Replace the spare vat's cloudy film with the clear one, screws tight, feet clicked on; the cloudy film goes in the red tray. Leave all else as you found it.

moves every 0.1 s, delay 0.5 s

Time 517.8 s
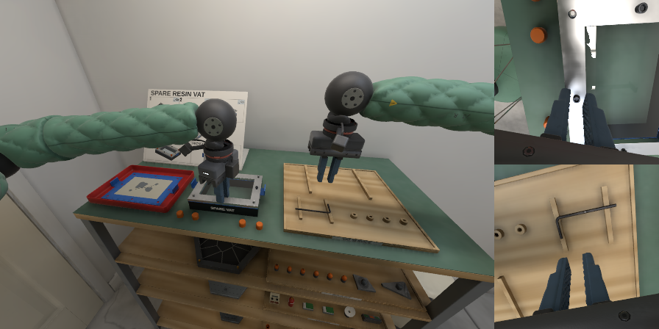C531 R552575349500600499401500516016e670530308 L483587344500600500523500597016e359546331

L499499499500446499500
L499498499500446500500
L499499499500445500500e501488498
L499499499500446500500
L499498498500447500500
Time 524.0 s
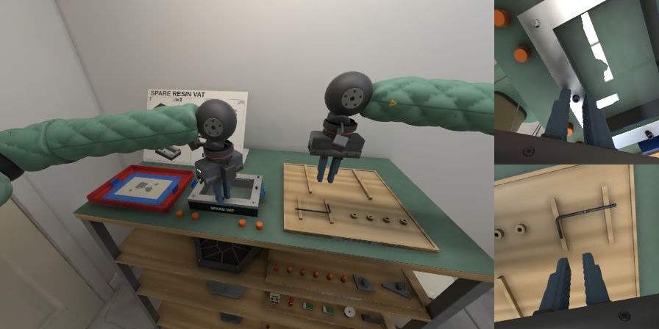C531 R552575349500600499401500516016e670530308 L483587345500600500559500580016e359548332

L499499499500446500500
L499498499501447500500
L499499498500447500500
L500498498500446499500e501490498
L500499499500447499500
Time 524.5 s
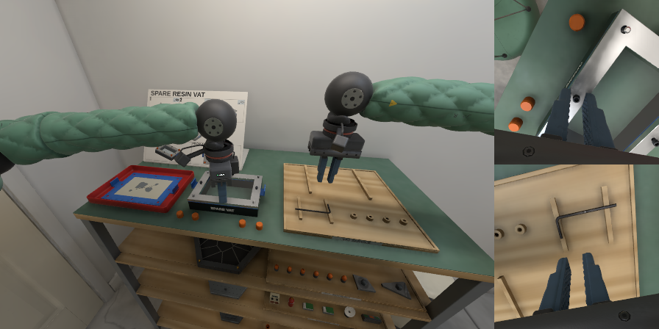C531 R552575349500600499401500516016e670530308 L483588345499600500463500593016e359542330

L499499499500446500500e500488497
L499498499500447500500
L499498499501447500500
L499498499501447500500e500487497
L499499499500447500500
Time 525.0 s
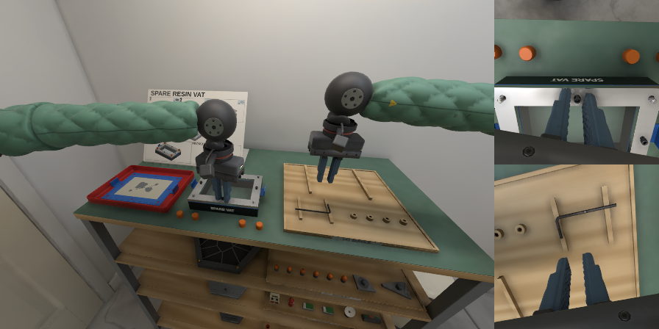C531 R552575349500600499401500516016e670531308 L483588344500600500401500517016e358535329

L500498499500447499500
L500499499500458499484
L499498499500480500500
hold
hold
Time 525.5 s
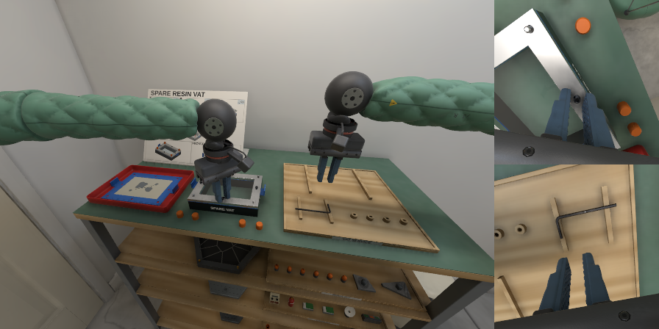C531 R552575349500600499401500516016e670530309 L483587345500600500433500426016e359527327

hold
hold
hold
hold
L499499499501523500500e500508503
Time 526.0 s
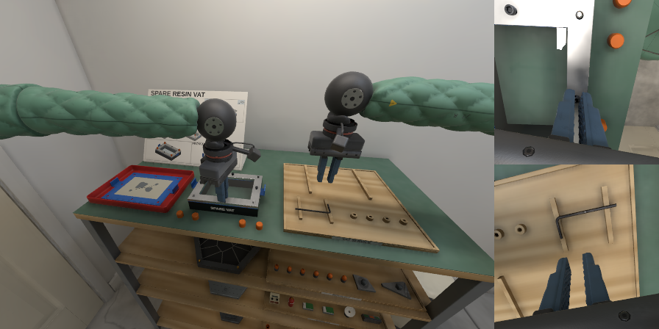C531 R552575349500600499401500516016e670530309 L483587345500600500466500406007e359524326

L499499499501547500500
L499499499500554500500e500518506
L499499499500554500500
L500499499500554500500e500515505
L500499499500553500500
L500499499500554500500
L500499499500554500500
L500499499500554500500e502516505
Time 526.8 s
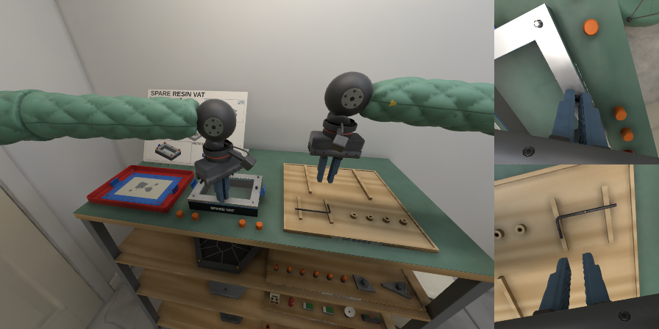C531 R552575349500600499401500516016e670530309 L483587344500600500415500447007e358530328

L500499499500553500500
L500499499500554500500e501515504
L500499499500553500500
L500499499500554500500
L501499499500554500500e501514504
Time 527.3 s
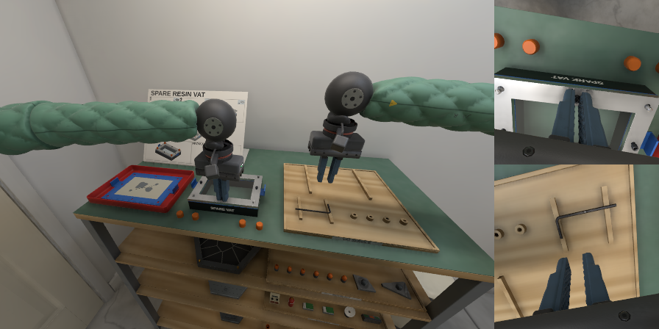C531 R552575349500600499401500516016e670530308 L483587344500600500410499544007e358538329

L501499499500553499500
L500499499500553499500
L500499499500554500500e501514503
L500499499500553500500
L500499498500554500500
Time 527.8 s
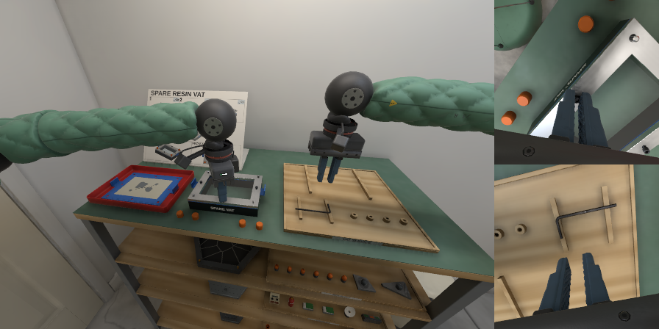C531 R552575349500600499401500516016e670530308 L483587344499600500491499600007e359544331

L500499498500554500500
L500499498500554500500e503514503
L500499498500554500500
L500499498500553500500e501512502
L500499498500554500500
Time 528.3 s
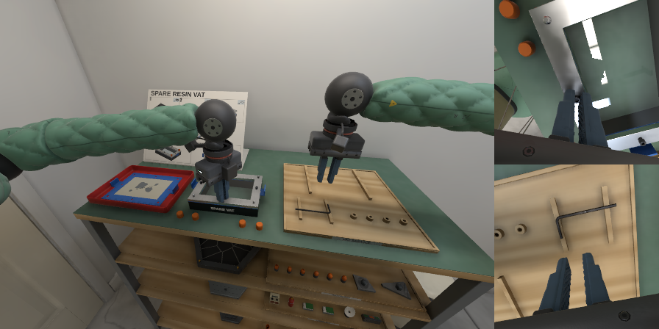C531 R552575349500600499401500516016e670531308 L483588345500600500579500561007e359551332

L500499498499554500500
L500499498499551500510e501512502
L499499498500535499509
L499499499500514499500
hold
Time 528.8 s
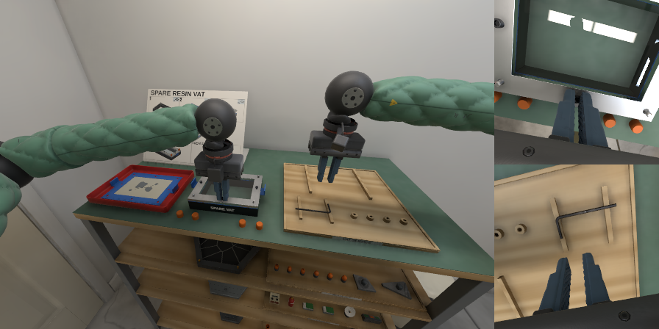C531 R552575349500600500401500516016e670530308 L483587345500600501593500463007e360556333

L500499499500498500500
L500499499500482500500
L499499499500461500500
L499498499500449500500e499492499
L499498498500447500500
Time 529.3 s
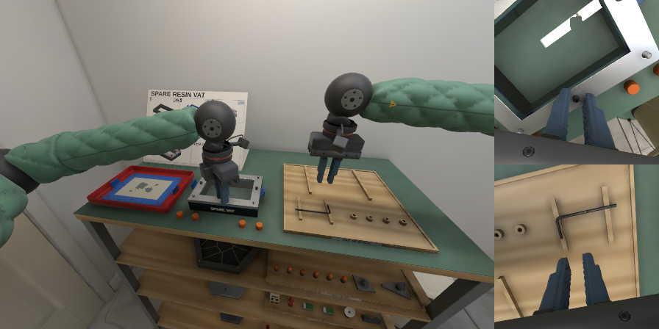C531 R552576349500600499401500516016e670531309 L483588345500600500554500416016e361560334

L499499498500446500500
L499499499500447500500e498491498
L499498500500446500500
L500498499500446500500
L500498499501446500500
